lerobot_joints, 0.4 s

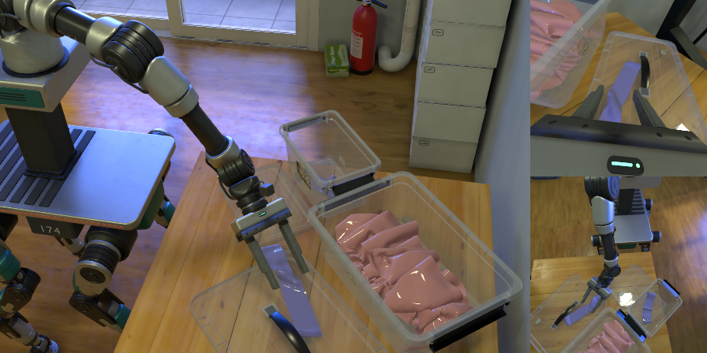R joints 26 86 17 72 43 -40 143, 690 -284 44, 55 -54 -63, -70 -71 0, 69. Torso joints 291. Camera 869 -1192 1215, -18 71 -68, 98 21 -3
{"j1.pos": 25.9, "j2.pos": 86.0, "j3.pos": 17.0, "j4.pos": 71.9, "j5.pos": 42.7, "j6.pos": -40.1, "j7.pos": 143.3, "grip.pos": 54, "t1.pos": 291.3}

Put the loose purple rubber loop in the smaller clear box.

{"j1.pos": 25.7, "j2.pos": 88.5, "j3.pos": 16.7, "j4.pos": 68.3, "j5.pos": 42.4, "j6.pos": -38.7, "j7.pos": 142.7, "grip.pos": 54, "t1.pos": 291.4}
